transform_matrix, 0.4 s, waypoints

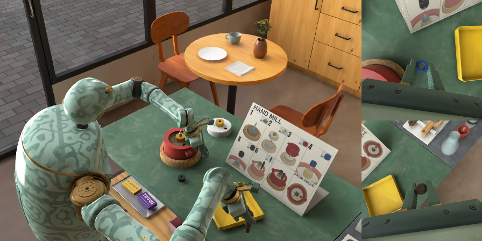R 580 -339 990, 54 -12 -83, -20 -98 1, 21. L 596 131 866, 42 -9 -90, -24 -97 -1, 26. Base. Camera 115 -1107 2034, 23 77 -60, 96 -29 0
right matrix: 0.818 -0.203 0.538 0.580 -0.165 -0.979 -0.118 -0.339 0.551 0.008 -0.835 0.990; gripper: 0.021
left matrix: 0.878 -0.239 0.416 0.596 -0.220 -0.971 -0.093 0.131 0.426 -0.010 -0.905 0.866; gripper: 0.026
base: 0.000 0.000 0.000

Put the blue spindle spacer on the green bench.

right matrix: 0.818 -0.202 0.539 0.579 -0.165 -0.979 -0.117 -0.339 0.551 0.007 -0.834 0.990; gripper: 0.000
left matrix: 0.873 -0.243 0.423 0.608 -0.222 -0.970 -0.098 0.112 0.434 -0.008 -0.901 0.794; gripper: 0.000
